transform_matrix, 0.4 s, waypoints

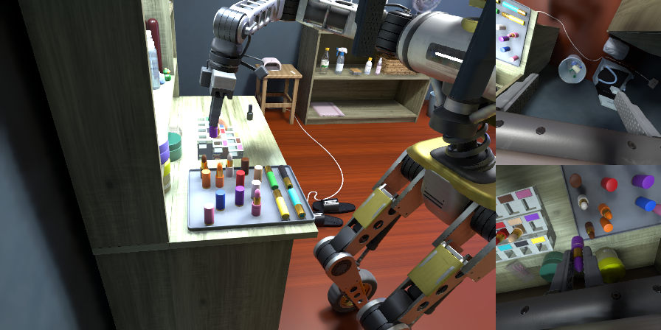R 512 -228 151, 18 -3 -98, 18 98 0, 15. L 460 241 407, 0 0 -100, 0 100 0, 110. Base. Camera 680 458 469, -30 -79 -53, -94 33 5
right matrix: -0.967 0.178 0.179 0.512 0.176 0.984 -0.028 -0.228 -0.181 0.004 -0.983 0.151; gripper: 0.015
left matrix: -1.000 0.000 0.000 0.460 0.000 1.000 -0.001 0.241 0.000 -0.001 -1.000 0.407; gripper: 0.110
base: 0.000 0.000 0.000

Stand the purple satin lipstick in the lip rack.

right matrix: -0.968 0.179 0.175 0.482 0.176 0.984 -0.030 -0.303 -0.177 0.002 -0.984 0.131; gripper: 0.010
left matrix: -1.000 0.000 0.001 0.460 0.000 1.000 0.000 0.241 -0.001 0.000 -1.000 0.407
